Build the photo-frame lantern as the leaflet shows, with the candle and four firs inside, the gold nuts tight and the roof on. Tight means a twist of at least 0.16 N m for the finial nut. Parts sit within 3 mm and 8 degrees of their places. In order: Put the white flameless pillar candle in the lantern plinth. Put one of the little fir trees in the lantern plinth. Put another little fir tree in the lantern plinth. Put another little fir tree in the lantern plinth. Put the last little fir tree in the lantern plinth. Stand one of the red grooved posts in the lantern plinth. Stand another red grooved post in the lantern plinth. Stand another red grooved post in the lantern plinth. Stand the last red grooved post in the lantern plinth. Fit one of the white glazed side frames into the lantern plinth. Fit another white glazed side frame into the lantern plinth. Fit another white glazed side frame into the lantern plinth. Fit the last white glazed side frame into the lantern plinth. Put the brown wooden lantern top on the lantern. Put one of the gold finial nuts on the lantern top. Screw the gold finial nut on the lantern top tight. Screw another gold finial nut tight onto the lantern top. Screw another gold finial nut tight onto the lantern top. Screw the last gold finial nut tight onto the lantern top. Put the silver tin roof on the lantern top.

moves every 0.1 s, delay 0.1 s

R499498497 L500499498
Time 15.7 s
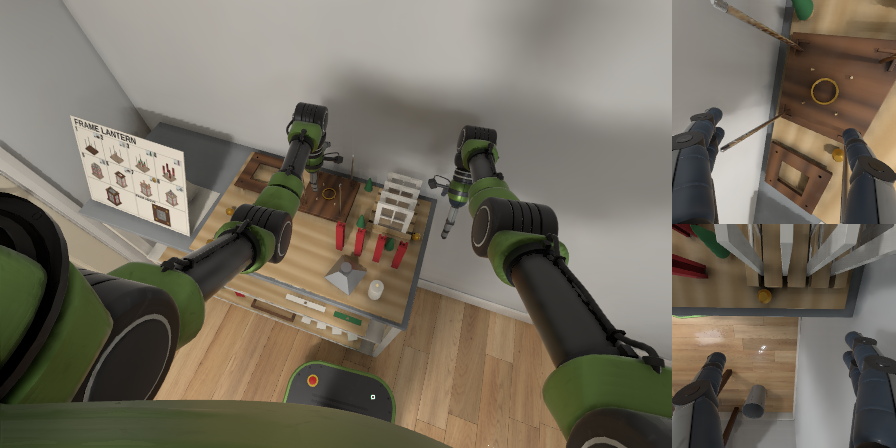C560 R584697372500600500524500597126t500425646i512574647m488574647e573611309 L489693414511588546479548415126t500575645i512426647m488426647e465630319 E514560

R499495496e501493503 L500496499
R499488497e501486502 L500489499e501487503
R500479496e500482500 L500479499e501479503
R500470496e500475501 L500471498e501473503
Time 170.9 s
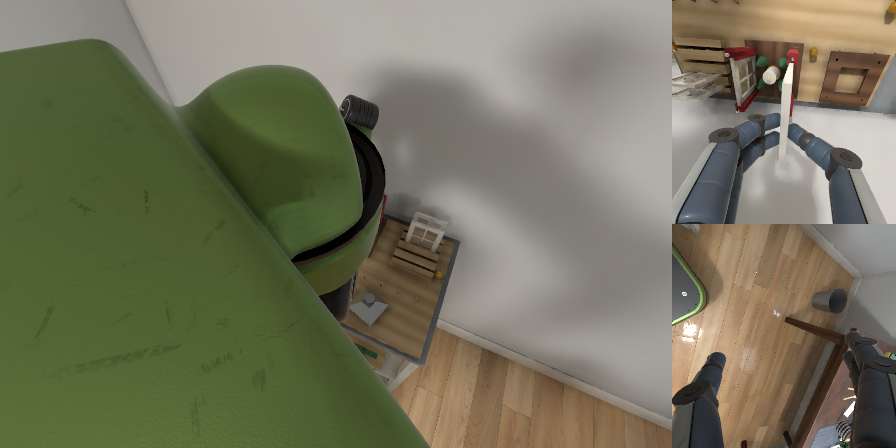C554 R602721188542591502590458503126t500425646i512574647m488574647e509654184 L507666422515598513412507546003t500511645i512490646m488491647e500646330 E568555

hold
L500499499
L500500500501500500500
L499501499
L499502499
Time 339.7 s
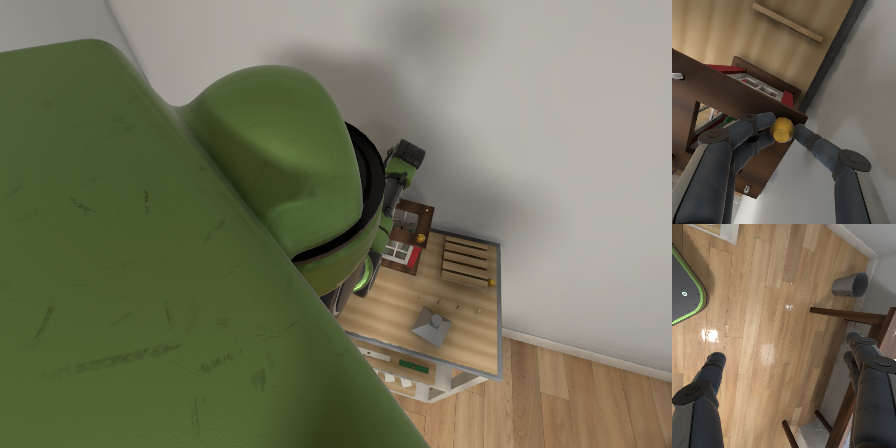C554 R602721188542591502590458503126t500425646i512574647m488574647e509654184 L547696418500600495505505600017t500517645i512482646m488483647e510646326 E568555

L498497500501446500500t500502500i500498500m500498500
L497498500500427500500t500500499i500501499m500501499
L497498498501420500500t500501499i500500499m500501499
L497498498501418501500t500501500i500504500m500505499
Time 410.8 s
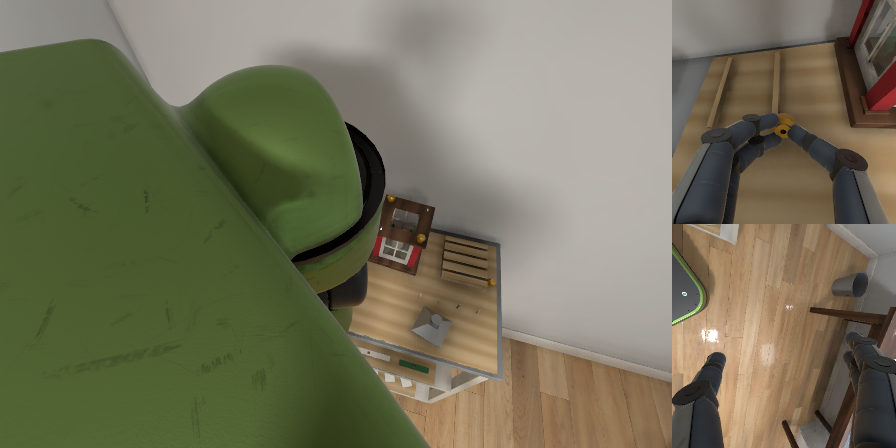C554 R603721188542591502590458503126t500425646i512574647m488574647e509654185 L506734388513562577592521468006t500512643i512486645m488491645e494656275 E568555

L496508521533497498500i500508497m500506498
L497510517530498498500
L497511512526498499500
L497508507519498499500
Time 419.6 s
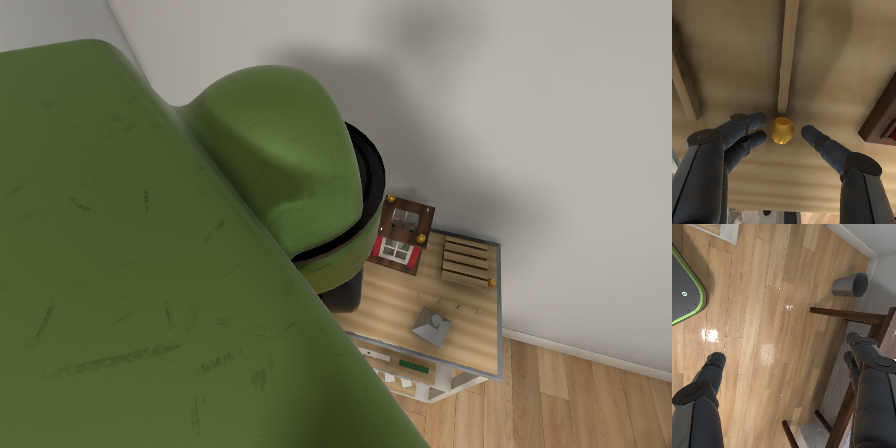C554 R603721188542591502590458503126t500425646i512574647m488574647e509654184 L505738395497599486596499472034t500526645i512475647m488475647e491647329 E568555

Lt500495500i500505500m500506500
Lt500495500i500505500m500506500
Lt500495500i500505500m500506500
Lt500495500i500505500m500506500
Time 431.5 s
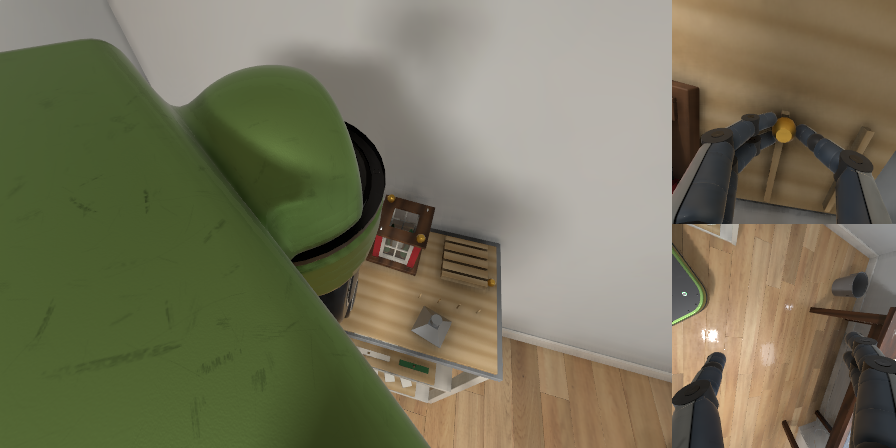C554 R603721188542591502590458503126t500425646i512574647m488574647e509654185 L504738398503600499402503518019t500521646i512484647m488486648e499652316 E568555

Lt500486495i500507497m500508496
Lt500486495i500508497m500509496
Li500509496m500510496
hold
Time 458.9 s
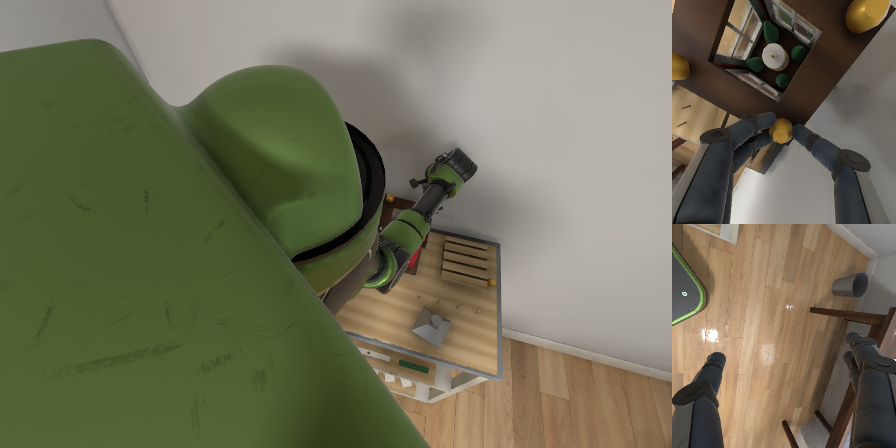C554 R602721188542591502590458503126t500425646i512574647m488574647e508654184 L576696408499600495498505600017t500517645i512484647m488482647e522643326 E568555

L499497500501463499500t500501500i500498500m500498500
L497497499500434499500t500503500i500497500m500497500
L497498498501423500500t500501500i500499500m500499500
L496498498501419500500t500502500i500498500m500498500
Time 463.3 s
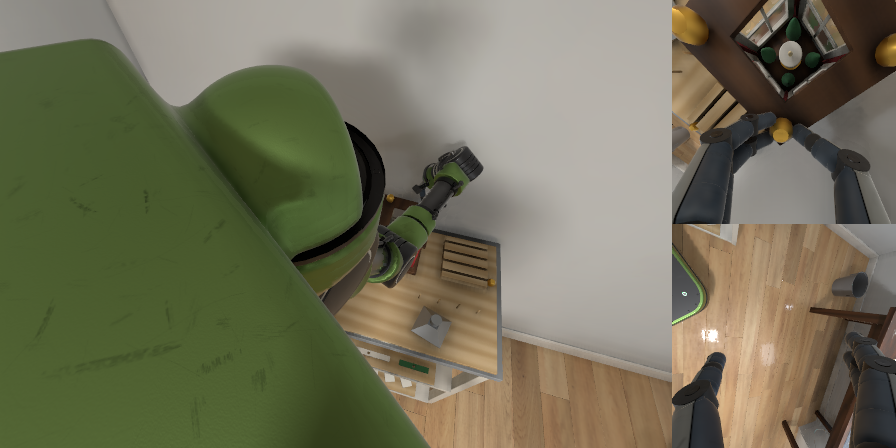C554 R602721188542591502590458503126t500425646i512574647m488574647e508653184 L576696408501600495466505594017t500517645i512483647m488482646e525640328 E568555

L501498499502532499500t500498499i500502499m500501499
L500497500501484499500t500501500i500499500m500499500
L498497499501446499500t500502500i500498500m500498500
L497497499500427500500t500501500i500499500m500499500
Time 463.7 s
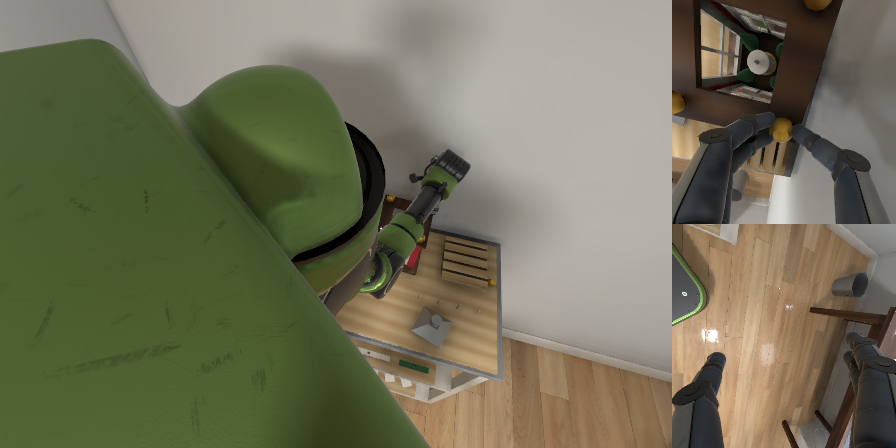C554 R602721188542591502590457503126t500425646i512574647m488574647e509654184 L577696408499600496515504599019t500517645i512482647m488481646e521644325 E568555

L496498498501420501500t500501500i500499500m500499500
L495498498501418501500i500505499m500504500
L497500497501417501500
L498500496500421501500m500505500
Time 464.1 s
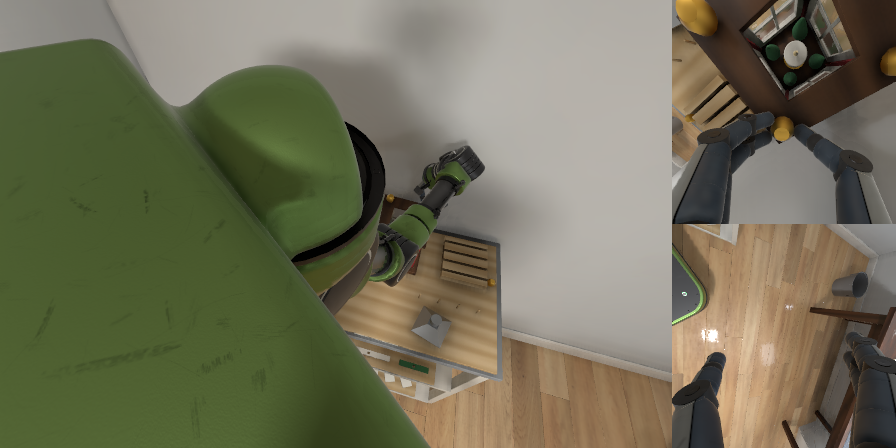C554 R602721188542591502590458503126t500425646i512574647m488574647e508654184 L576696408503600496439505579022t500519645i512481647m488480646e528638331 E568555

L499500497500442502500i500501500m500501500
L498499497499471502500t500495499i500502499m500502499
L497498499500511502500t500492498i500504499m500503499
L495497500500543501500t500491497i500506498m500505498
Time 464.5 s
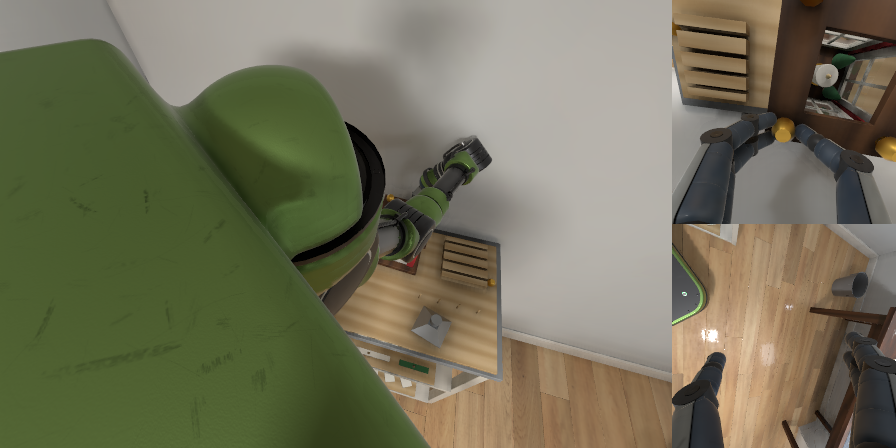C554 R602721188542591502590458503126t500425646i512574647m488574647e508654184 L576696408504600500403504523019t500520645i512484647m488483647e535629338 E568555

L496497501500566500500
L498497501500577500500i500508498m500507498
L500497502501581501500
L501497502502582500500t500493498
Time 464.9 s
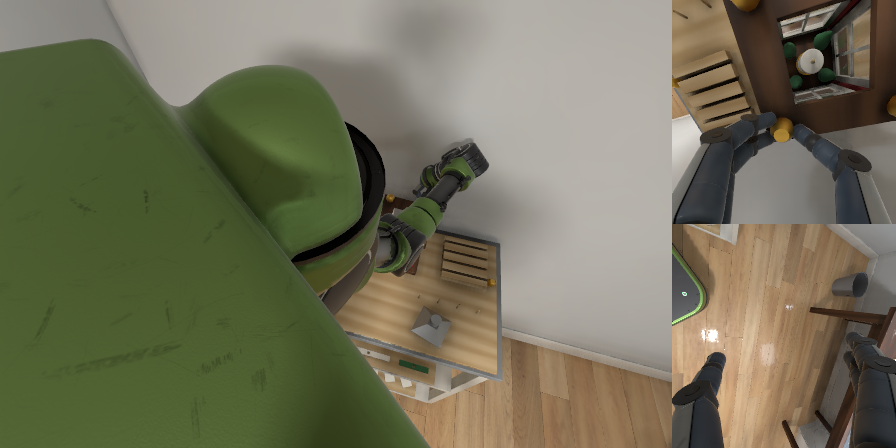C554 R602721188542591502590458503126t500425646i512574647m488574647e508653184 L575696408503600496429505570017t500517645i512483647m488483646e529636332 E568555

L501498500502582500500i500508497
L502498499502574499500t500495498i500506498m500505498
L501498500502533499500t500498499i500502499m500501499
L500497501502485499500t500500499i500499500m500499500
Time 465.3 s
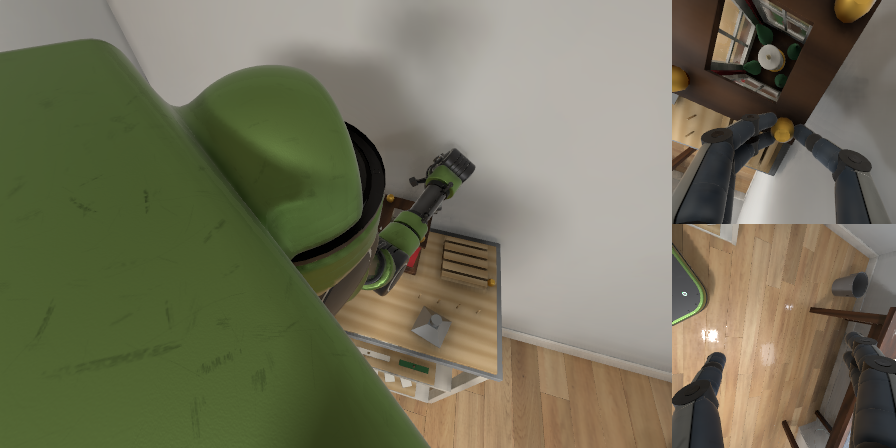C554 R602721188542591502590458503126t500425646i512574647m488574647e508654184 L576696408499600495508505600017t500518645i512484647m488484646e522643326 E568555

L498497501501446499500t500502500i500497500m500498500
L497497500501427500500t500501500i500499500
L496498498501420500500t500502500i500498500m500499500
L496498498501417501500t500497501i500501500m500504500
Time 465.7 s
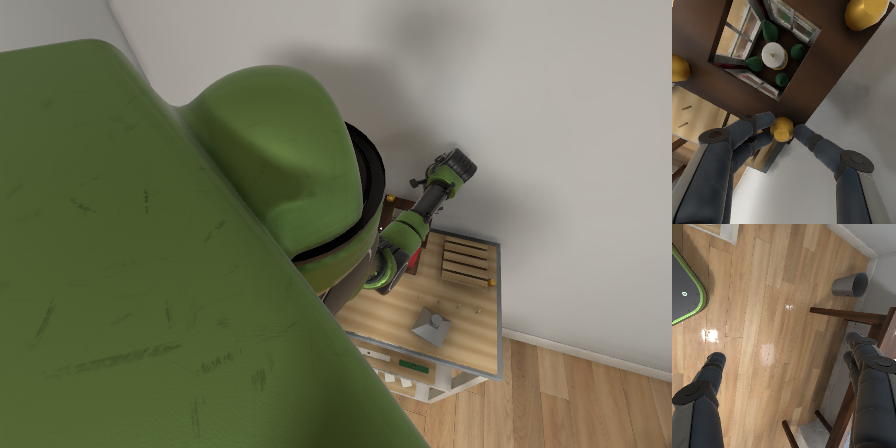C554 R602721188542591502590458503126t500425646i512574647m488574647e509654185 L576696408501600495479505598021t500520645i512481647m488481647e524642327 E568555

L497499497501417501500m500505500
L499500497500421501500
L499500497500443502500t500499499i500502499m500502499
L498499497499471502500t500495497i500505498m500503498
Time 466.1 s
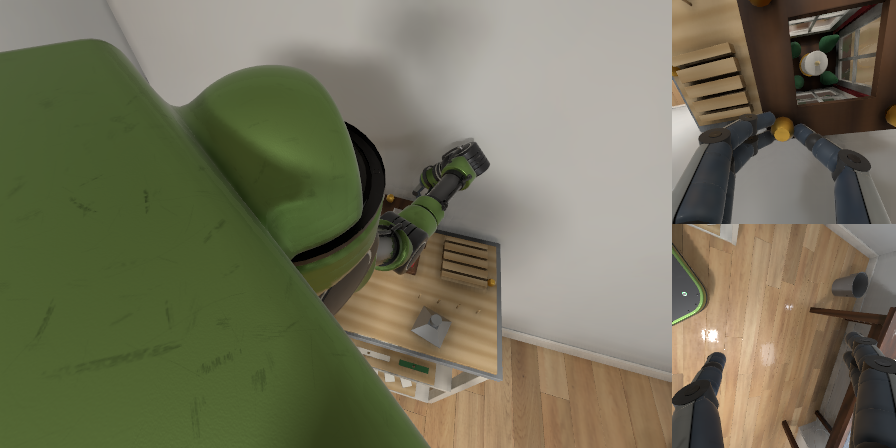C554 R602721188542591502590458503126t500425646i512574647m488574647e508654184 L576696408505600499411505546019t500519646i512482647m488483647e532633335 E568555

L497498498500511501500t500492496i500507497m500505497
L496496499500544500500t500494498i500504499m500504499
L497496500500567500500i500504499m500504499
L498496501500577501500
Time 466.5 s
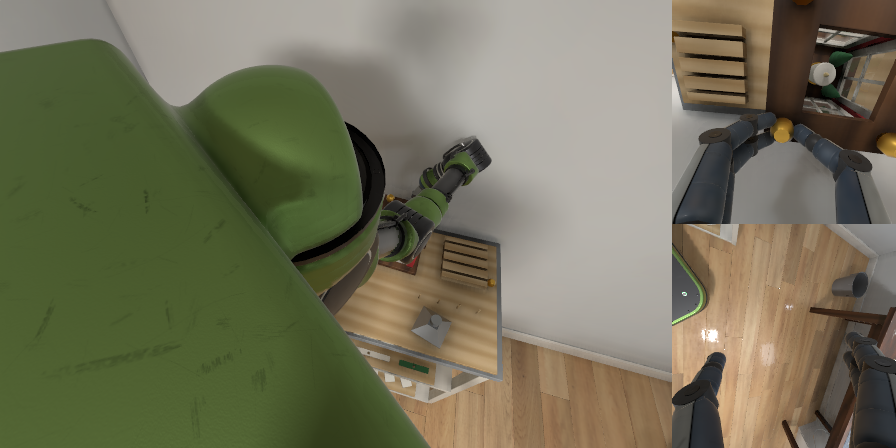C554 R602721187542591502590458503126t500425646i512574647m488574647e508653184 L575696407504600498407504537017t500518645i512483646m488483646e533631336 E568555

L500497502501581501500i500506498m500506498
L501497502502582500500t500494498
L502498500502583499500t500493497i500506498m500507497
L502498500502574499500t500495498i500504499m500505498
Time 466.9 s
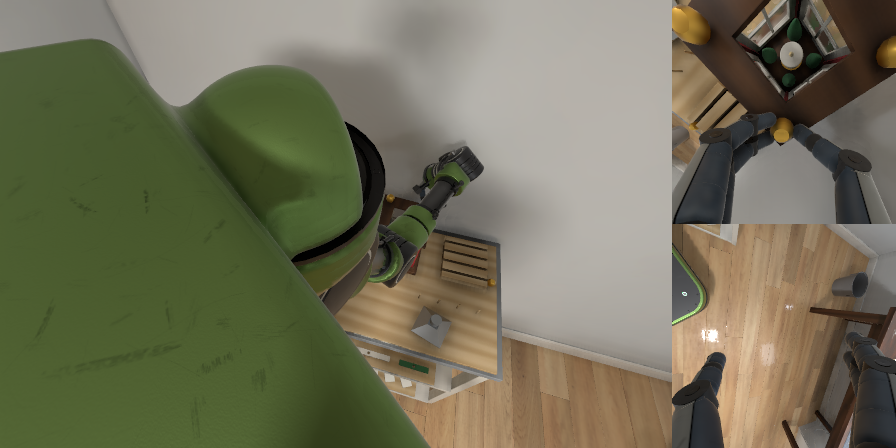C554 R602721188542591502590458503126t500425646i512574647m488574647e508653184 L576696408501600495465505594017t500518645i512483646m488483647e526640328 E568555

L501498500502533499500t500498500i500501500m500501500
L500497501502485499500t500501500i500498500m500498500
L498497500501446499500t500502500i500497500m500497500
L497497500501427500500t500500499i500499500m500499500
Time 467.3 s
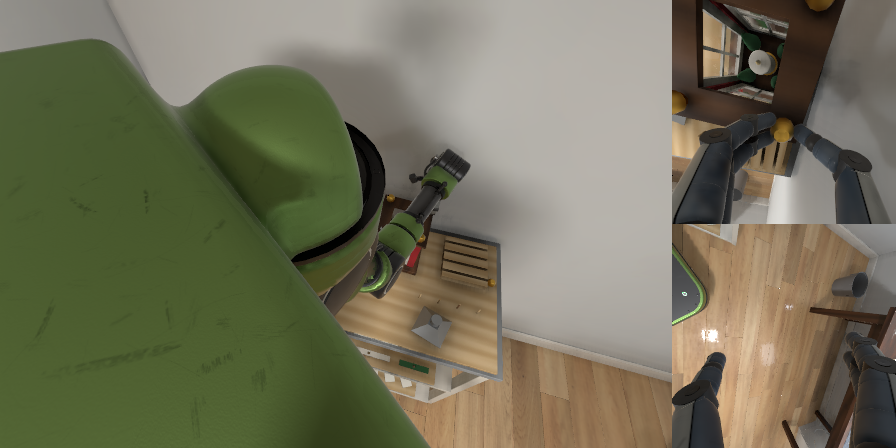C554 R602721188542591502590457503126t500425646i512574647m488574647e509654184 L576696408499600495514505599019t500518645i512483647m488482647e521644325 E568555

L497498498501421501500t500501500i500499500m500499500
L496498498501419501500t500501501i500504500m500504500
L498499497501418501500t500502501i500505500m500505500
L499500497500422501500
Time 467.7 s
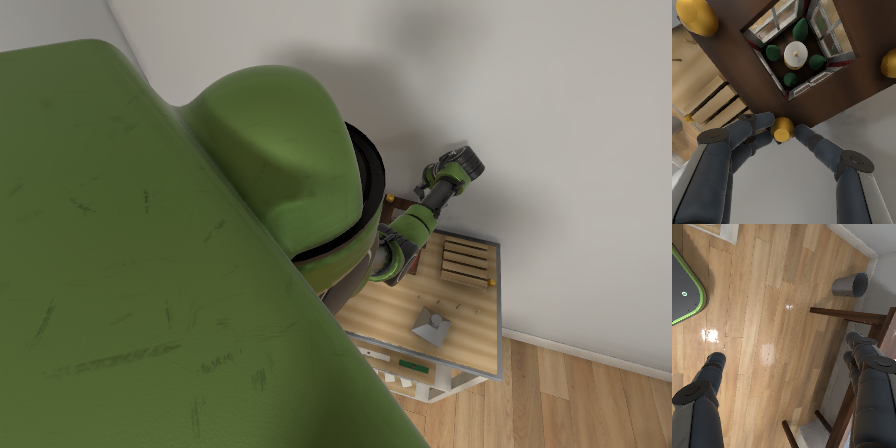C554 R602721188542591502590458503126t500425646i512574647m488574647e508654184 L576696408503600496439505579021t500520645i512482647m488481647e528638331 E568555

L499500497500443502500t500498499i500501499m500501499
Lt500494498i500502498m500503498
Lt500491497i500504498m500505498
Li500505498m500506498
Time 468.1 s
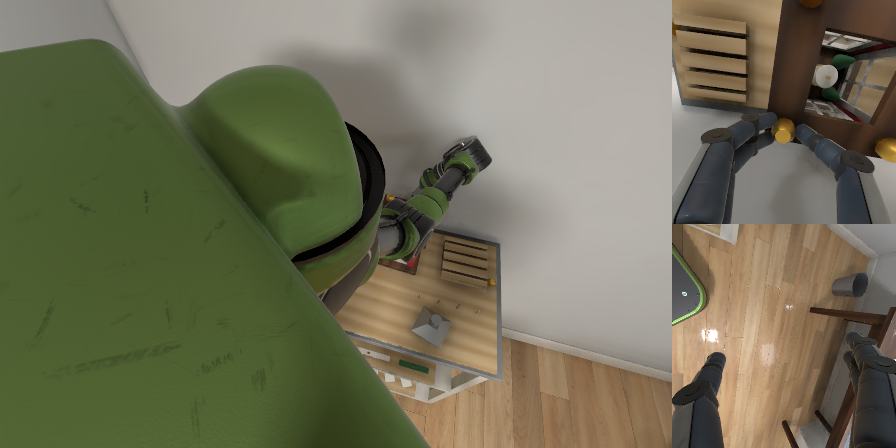C554 R602721188542591502590458503126t500425646i512574647m488574647e508654184 L576696407504600499403504522019t500520645i512484646m488483647e535629338 E568555

Lt500495499
hold
hold
L498497500500524500500
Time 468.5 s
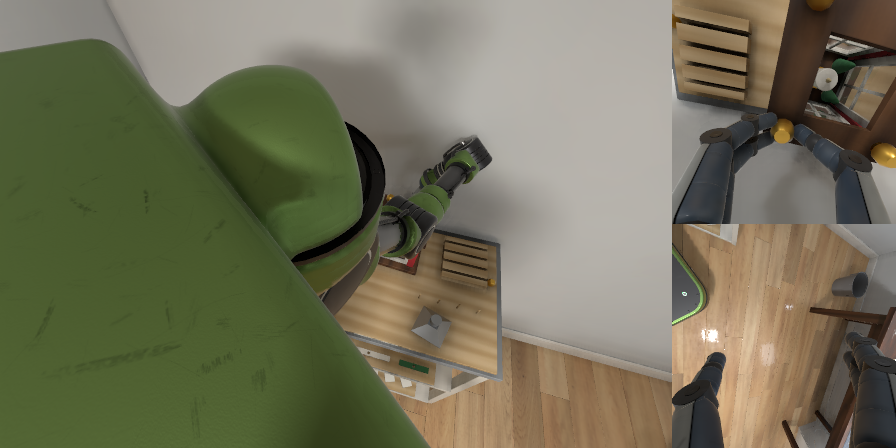C554 R602721188542591502590458503126t500425646i512574647m488574647e508654184 L576696407503600499402504519017t500518645i512484646m488483646e535628339 E568555

L496496501500548500500t500495498m500507498
L497496501500569500500t500494498
L498496502501577500500
L500497503501580500500i500506498
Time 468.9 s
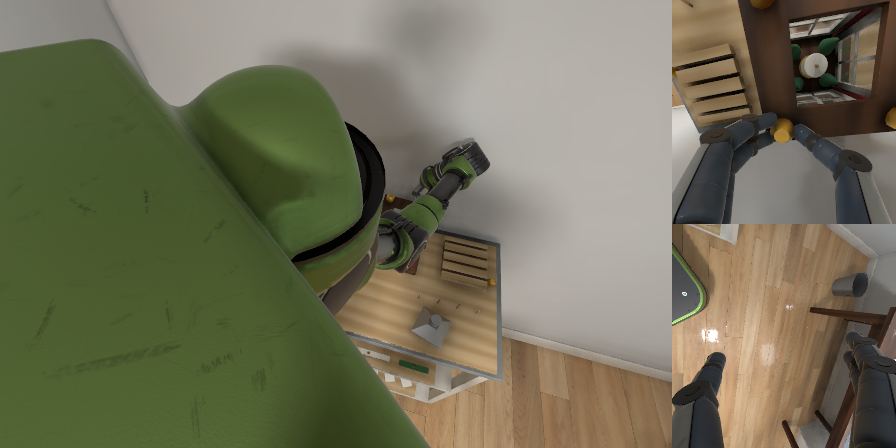C554 R602721188542591502590458503126t500425646i512574647m488574647e508653184 L575696408503600496422505562017t500518645i512484646m488483647e532633334 E568555

L501497503502582500500
L502498501502582499500
L502498500502574499500t500496499i500504499m500506498
L501498500502533499500t500499500i500501500m500502500
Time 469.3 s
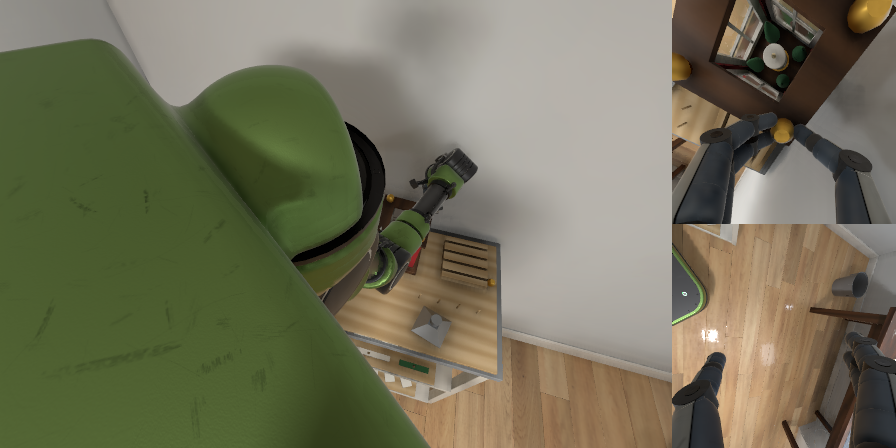C554 R602721188542591502590458503126t500425646i512574647m488574647e508654184 L576696408499600495498505600017t500518645i512485646m488483647e524642327 E568555

L500497501502485499500t500501500i500499500m500499500
L499497500501446499500t500502500i500498500m500498500
L498497500501427499500t500500499i500500499m500500499
L497498498501420500500t500501500i500499500m500500499
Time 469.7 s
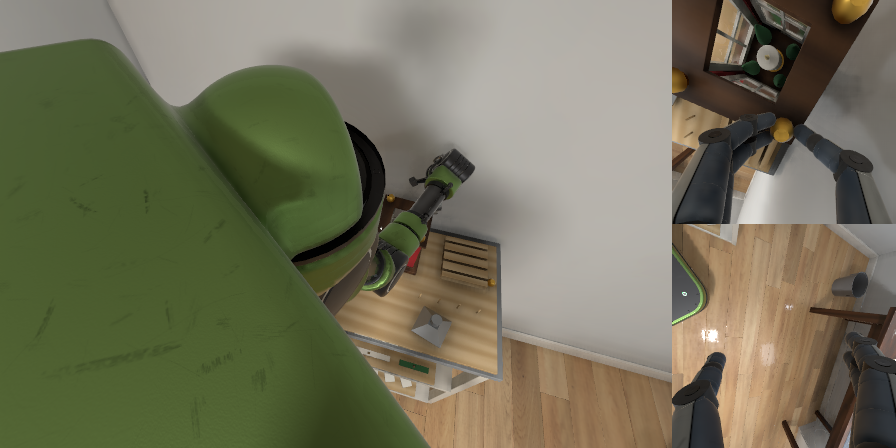C554 R602721188542591502590457503126t500425646i512574647m488574647e509654185 L576696408500600495489505599021t500519645i512482646m488481647e523643326 E568555

L496498498501417501500t500501501m500505500
L498499497500417501500
L499500497500421501500m500501500
L499500497500442502500t500497499i500502500m500501499
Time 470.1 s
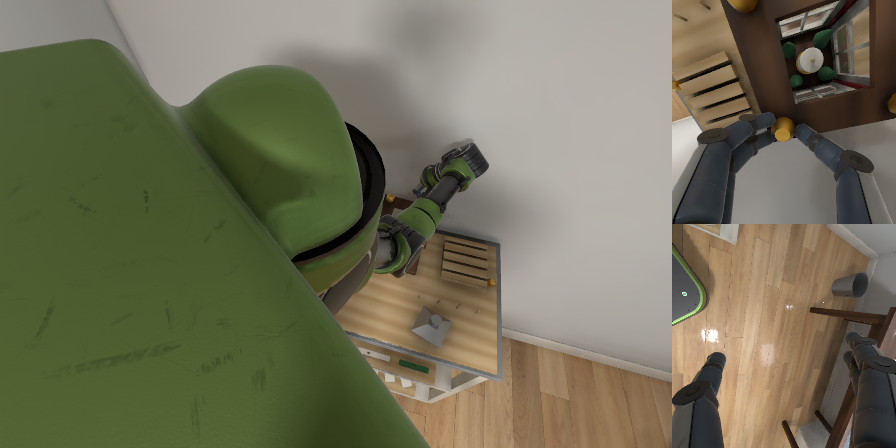C554 R602721188542591502590458503126t500425646i512574647m488574647e508654184 L576696408505600497417505555021t500521646i512482646m488483647e530635333 E568555

L497499498500471502500t500493497i500504499m500503498
L496498498500511501500t500491496i500506498m500505497
L496497499500544500500t500495499i500503499m500503499
L497496500500566500500t500496499i500505499m500504499
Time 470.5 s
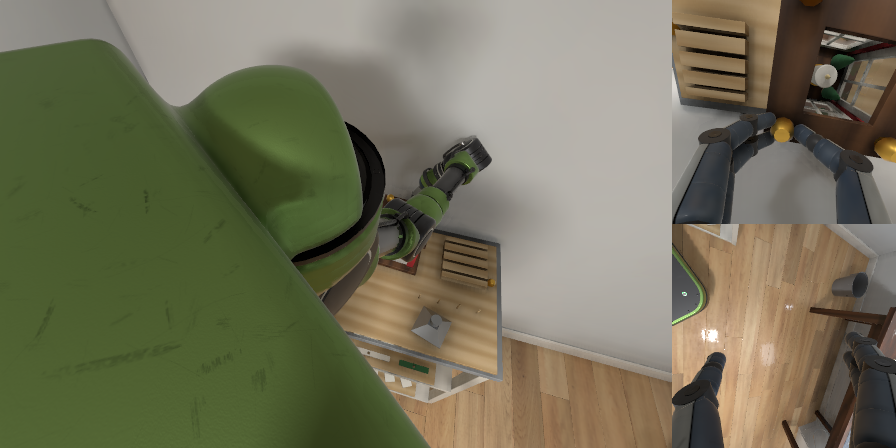C554 R602721187542591502590458503126t500425646i512574647m488574647e508653184 L575696407504600499405504530018t500518644i512483646m488483646e534629338 E568555

L499496501501577501500m500505499
L500497502501581501500t500495498i500506498m500506498
L501497502502583501500t500494498m500507498
L502498501502583500500
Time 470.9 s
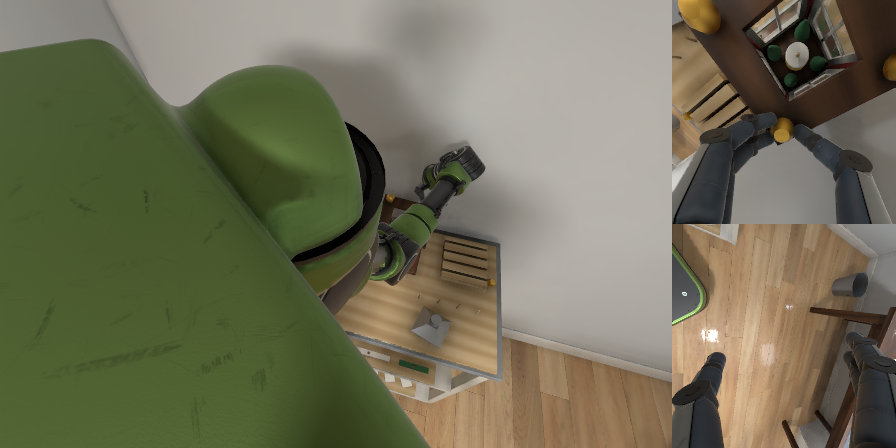C554 R602721188542591502590458503126t500425646i512574647m488574647e508653184 L576696408502600495455505589018t500518645i512484646m488483646e528638330 E568555

L502498500502575499500t500495499i500504499m500505499
L501498500502533499500t500498500i500501500m500501500
L499497501502485499500t500501500i500499500m500499500
L498497500501446499500t500502500i500498500m500498500
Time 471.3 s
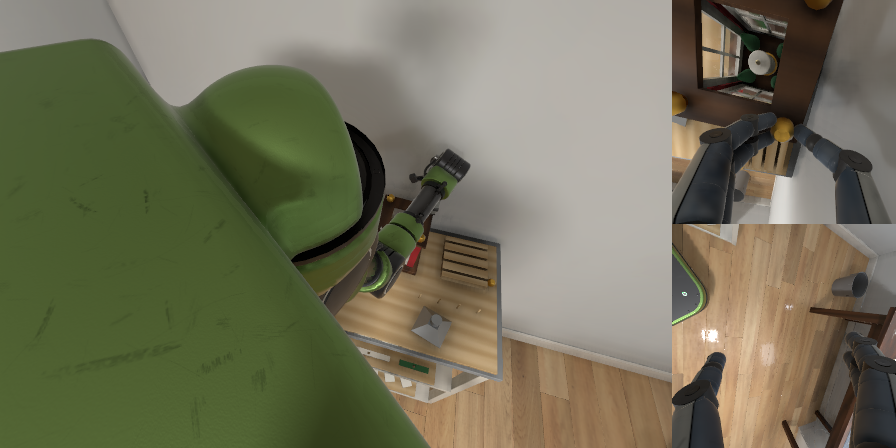C554 R602721188542591502590457503126t500425646i512574647m488574647e509654184 L577696408499600496519505598018t500519645i512483646m488483647e521644325 E568555

L497498500501427500500t500500499i500501500m500500499
L497498499501420500500t500501500i500499500m500500499
L496498498501418501500i500504500m500505500
L497499497501418501500t500499500i500501500m500502500
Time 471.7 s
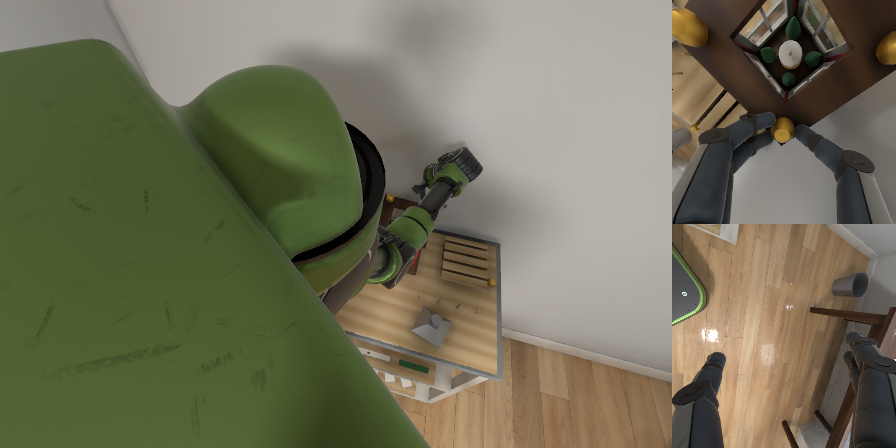C554 R602721188542591502590458503126t500425646i512574647m488574647e509654185 L576696408503600496448505585021t500520645i512482647m488482646e526640329 E568555

L499500497500422502500t500496499i500504499m500504499
L499500497500443502500t500492498i500505498m500506498
L498498498500471502500
L497497499500511501500t500492498i500506498m500506498
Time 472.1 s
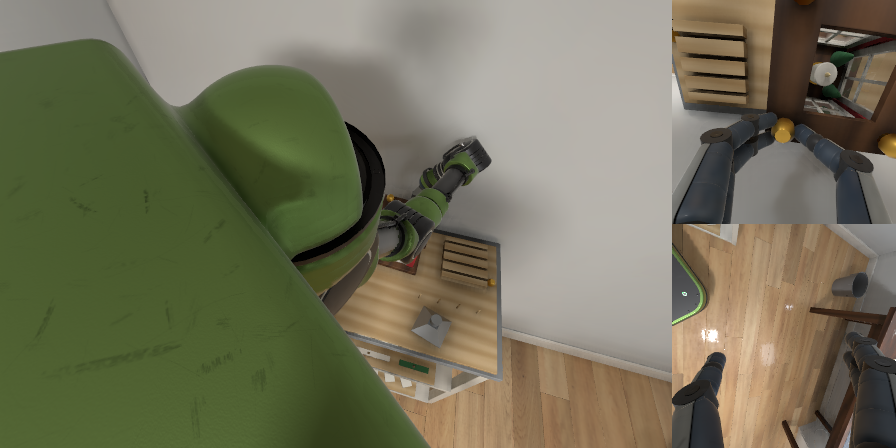C554 R602721188542591502590458503126t500425646i512574647m488574647e508654184 L576697408504600499403504525018t500519645i512484646m488483646e534630338 E568555

L496496500500544500500
L497496501500567500500
L498496502501577500500i500507498m500507498
L500497502501581501500
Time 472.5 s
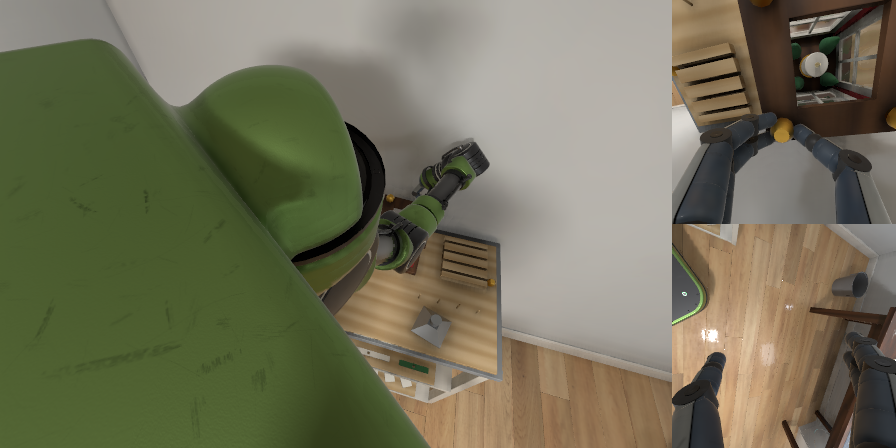C554 R602721187542591502590458503126t500425646i512574647m488574647e508653184 L575696408504600497422505562017t500518645i512484646m488483647e531634334 E568555

L501497502502582500500
L501498500502582500500
L501499498502578499500
L501499498503557499500
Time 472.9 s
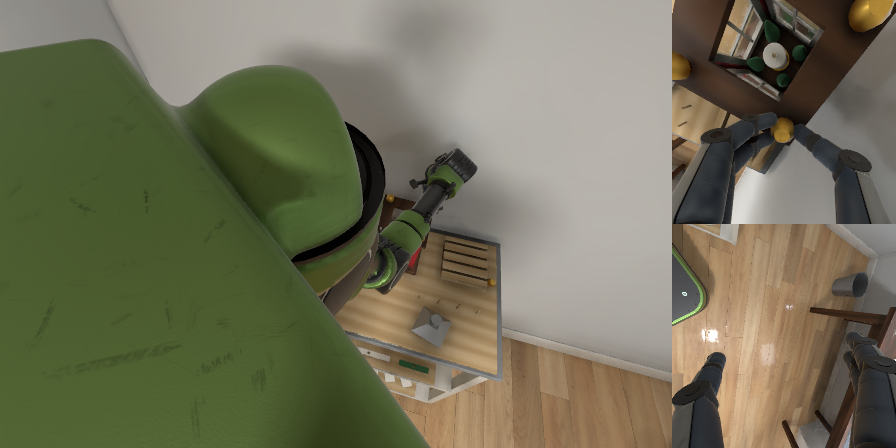C554 R602721188542591502590458503126t500425646i512574647m488574647e508653184 L576696408499600495498505600017t500518645i512484646m488484647e523642327 E568555

L500499498502533499500
hold
hold
hold
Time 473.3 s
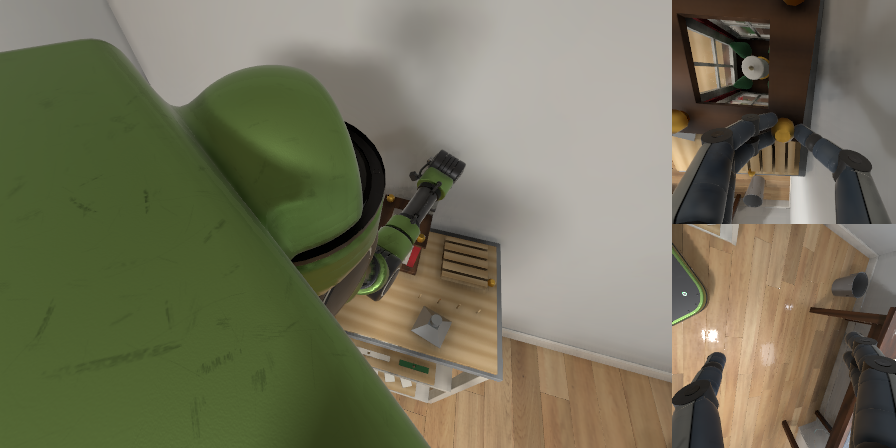C554 R602721188542591502590458503126t500425646i512574647m488574647e509654184 L576696408498600497536504593017t500518645i512485646m488484647e519645324 E568555

hold
hold
hold
hold
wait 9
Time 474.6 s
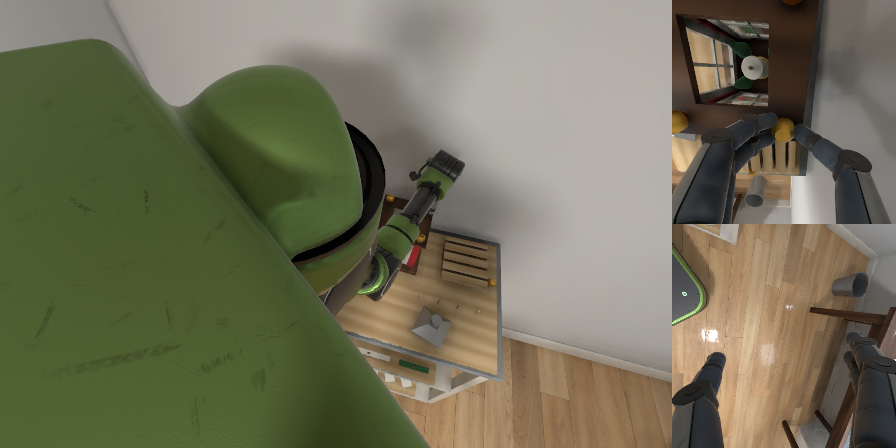C554 R602721188542591502590458503126t500425646i512574647m488574647e509654184 L576696408498600497537504593017t500518645i512485646m488484647e519645324 E568555

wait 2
Lt500496498i500503499m500503499
Lt500499500i500501500m500501500
Lt500501500i500499500m500499500
L500499499t500502500i500497500m500497500
Lt500503500i500496500m500496500
Lt500506500i500492500m500493500
Lt500507500i500492500m500492500
Lt500505500m500494500
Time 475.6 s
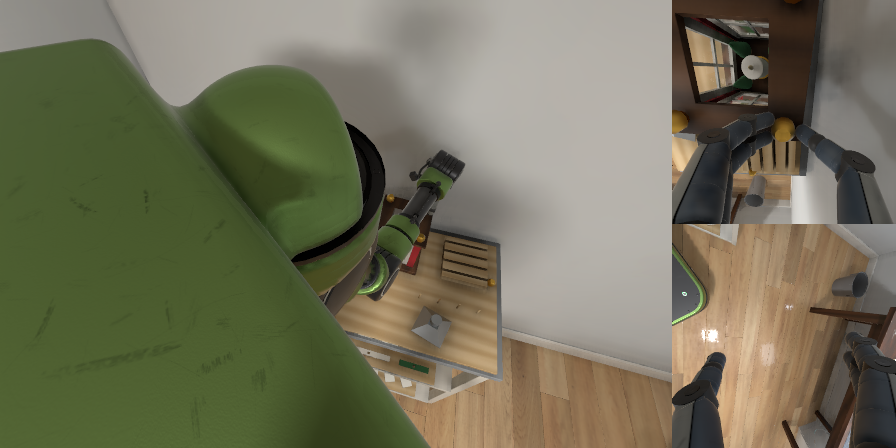C554 R602721188542591502590458503126t500425646i512574647m488574647e509654184 L576697408498600497537504593025t500522645i512480647m488480647e519645324 E568555

hold
hold
L499499499500493500500
L498498500500475500500
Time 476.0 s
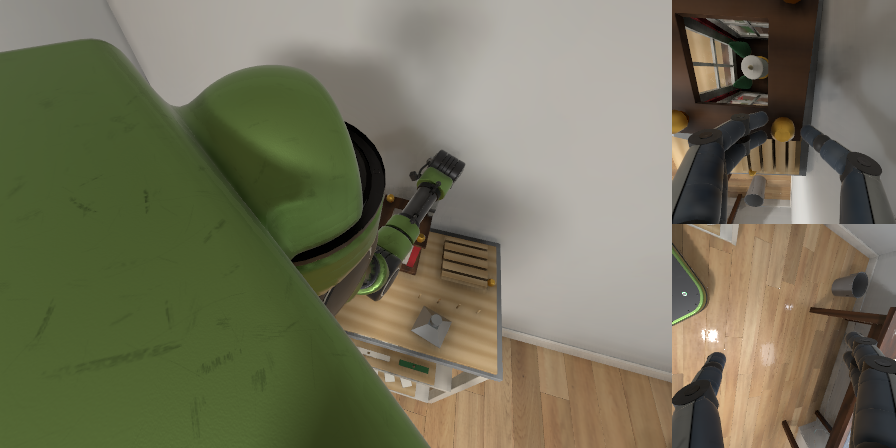C554 R602721188542591502590458503126t500425646i512574647m488574647e509654184 L576696408498600497537504593036t500527645i512474647m488474647e519645324 E568555

L497497501500456500500
L497497500500443500500
L497498500501437500500
L498498498501435500500
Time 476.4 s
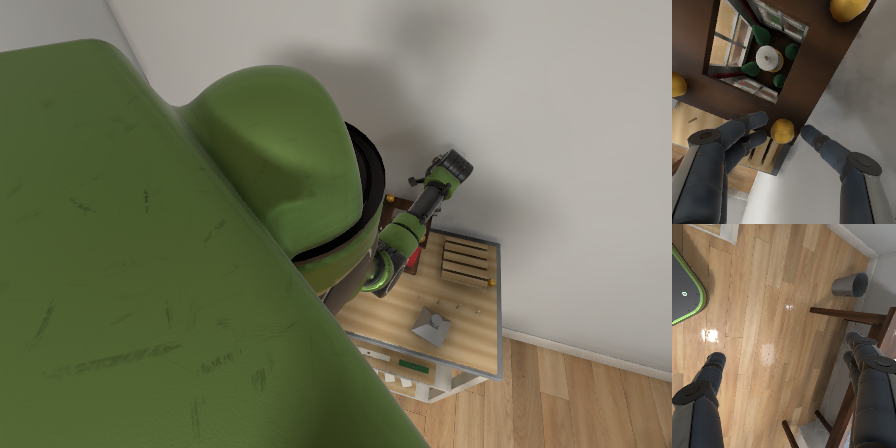C554 R602721188542591502590458503126t500425646i512574647m488574647e509654184 L576696408500600495493505600036t500527645i512474647m488474647e522643325 E568555

L498498498501435501500
L497498497500435501500
L498498497500435501500
L500499497500434501500
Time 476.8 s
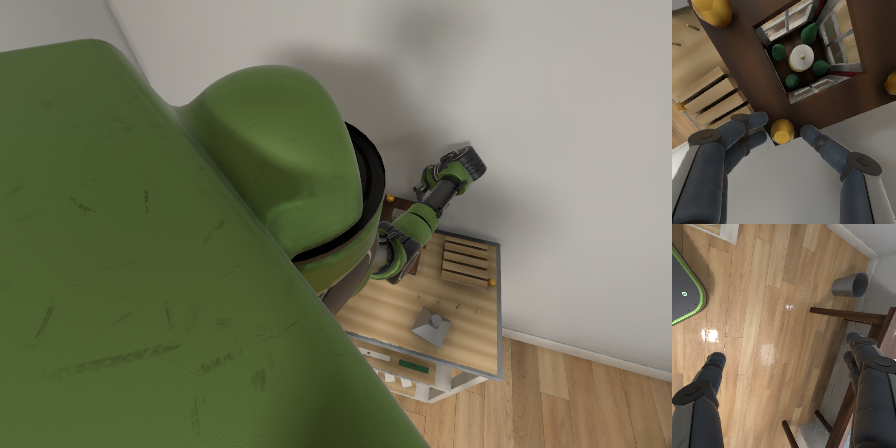C554 R602721188542591502590458503126t500425646i512574647m488574647e509654184 L575696408503600497430504572036t500527645i512474647m488474647e528638330 E568555

L501500498500442501500t500495500i500505500m500505500
L500499498500460501500
Li500505500m500505500
Lt500495500i500505500m500505500
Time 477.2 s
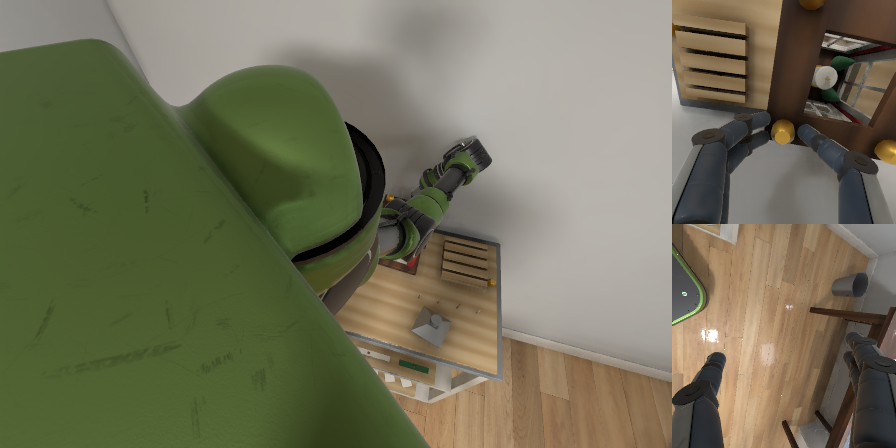C554 R602721188542591502590458503126t500425646i512574647m488574647e508654184 L576697407504600499402504522028t500523645i512478647m488478647e535629338 E568555

L499499498500498500500t500495500i500505500m500505500
Li500505500m500505500
L500499499t500495500i500505500m500501500
Lt500501500i500505500
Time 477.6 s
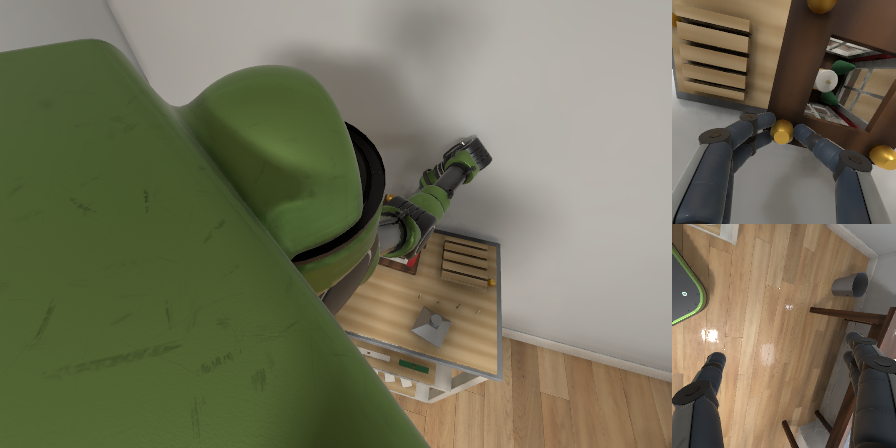C554 R602721188542591502590458503126t500425646i512574647m488574647e508654184 L576696407503600499402504518020t500519645i512483647m488481647e535628339 E568555

L499499499500506500500t500501500i500505500
L498499499500520500500t500497499i500501499m500503499
L497498500500535500500t500490497i500504498m500507498
L497498500500545500500t500487496i500507497m500510497
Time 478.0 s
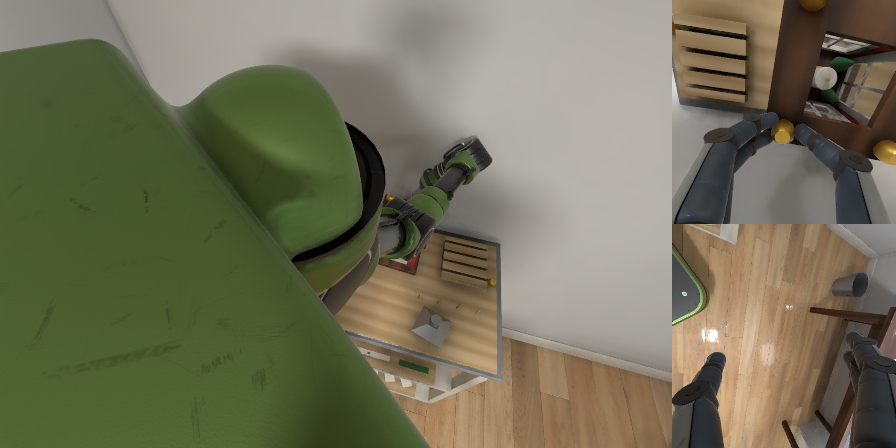C554 R602721188542591502590458503126t500425646i512574647m488574647e508654184 L576696407503600498404504528019t500519646i512485647m488481647e535629338 E568555

L498498500501549500500i500508497
L499498501501550500500t500489496i500509497m500510497
L500498500501551500500
L500498500501551500500t500488495i500509496m500511496
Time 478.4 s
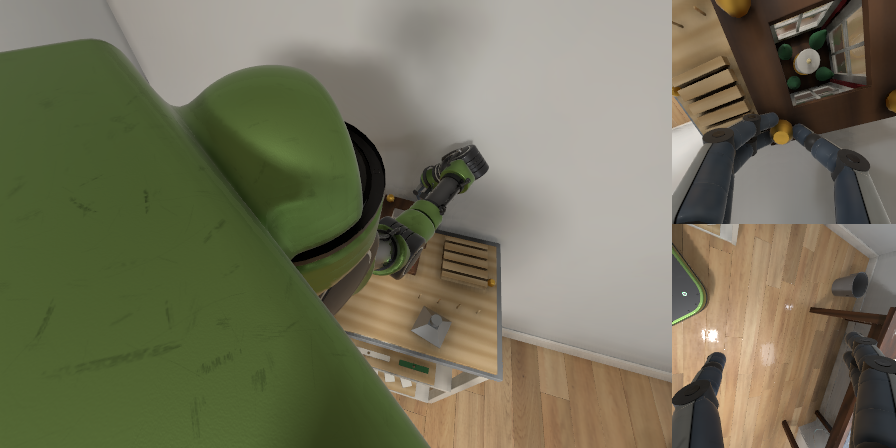C554 R602721188542591502590458503126t500425646i512574647m488574647e508653184 L575696407502600497431504572016t500517645i512486646m488482647e530636332 E568555

L500499499501545500500t500490496i500507497m500509497
L500499499501531500500
hold
hold
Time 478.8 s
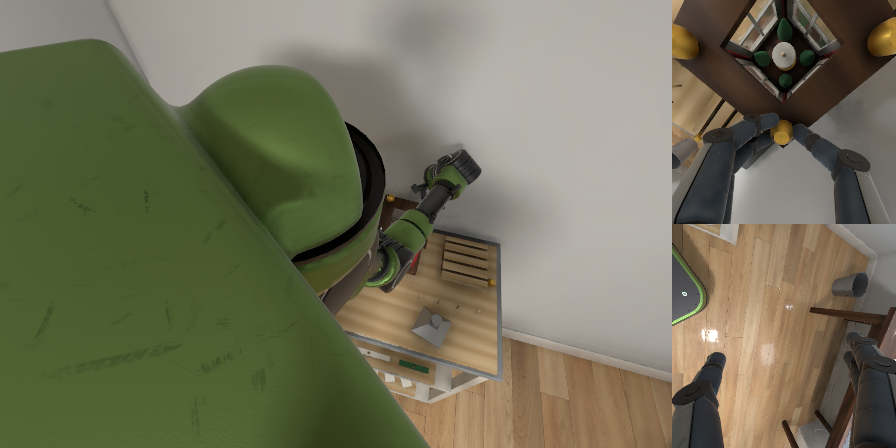C554 R602721188542591502590458503126t500425646i512574647m488574647e509654184 L576697408501600496469504595016t500517645i512486646m488482647e525641327 E568555

Lt500488495i500508497m500510496
Lt500487495i500509497m500511496
L500499498500501500500t500484493i500511496m500513495
L500498499500508500500t500478489i500516493m500519492
L500498499500518500500t500477489i500517493
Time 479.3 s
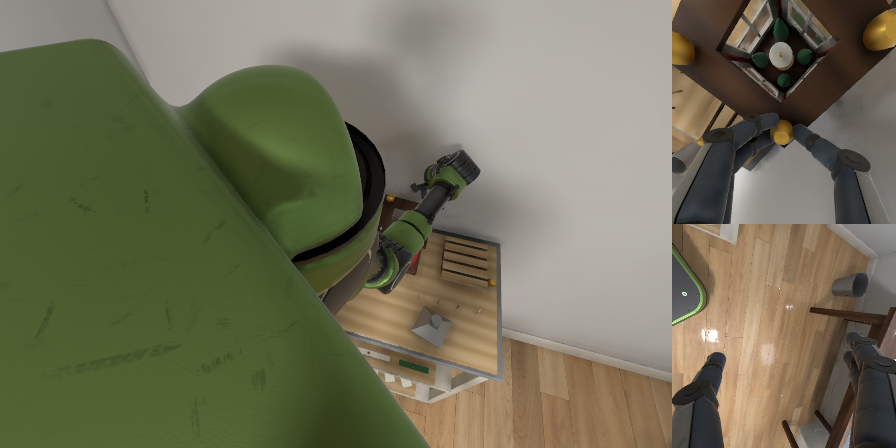C554 R602721188542591502590458503126t500425646i512574647m488574647e509654184 L576697408500600497472503596015t500517645i512486646m488483646e524642326 E568555

L500498499500526499500
L501498498500530499500m500519492
L501498498501524499500
hold
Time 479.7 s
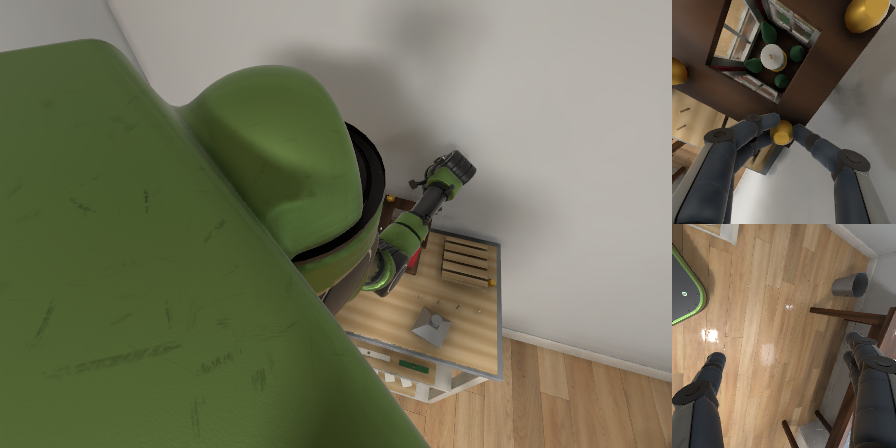C554 R602721187542591502590458503126t500425646i512574647m488574647e509654184 L576697408500600496494504600014t500516645i512487646m488483646e522643325 E568555

L500498498
hold
L500498498500501500500
hold
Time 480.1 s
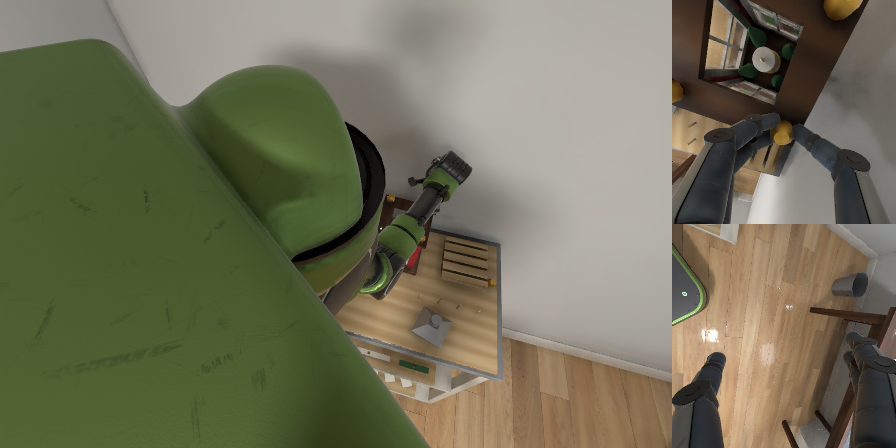C554 R602721188542591502590458503126t500425646i512574647m488574647e509654184 L576697408500600497506503600014t500516645i512487646m488483646e521644324 E568555

hold
L500498498500509500500
L501498499500518500500
L501498498500525500500
L500498498500527500500
